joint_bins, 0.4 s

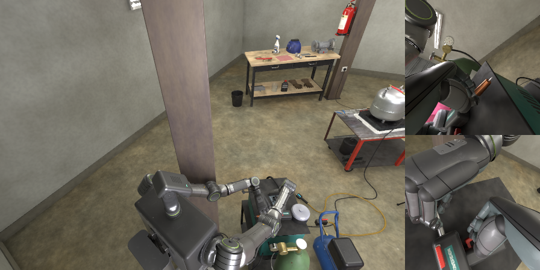R joints 51 9 45 30 -93 -70, 732 -199 33, -16 -31 -94, 14 93 -33, 0, tips 25 53 95, 21 57 148, 7 52 89, -12 47 79, -26 46 71. L joints 53 -14 32 54 -85 -125, 624 -183 33, 10 -45 -89, 72 65 -25, 8, tips 18 -42 148, 25 -69 150, 5 -68 149, -15 -62 145, -33 -64 130. Torso joints 899. Camera -160 -477 1447, 52 57 -64, 68 -72 -9

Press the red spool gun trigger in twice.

138 133 106 134 137 121 0 128 128 128 128 128 128 128 128 128 128 128 128 128 128 128 126 128 133 127 126 130 0 129 121 125 127 131 126 128 130 128 128 128 128 128 129 128 128
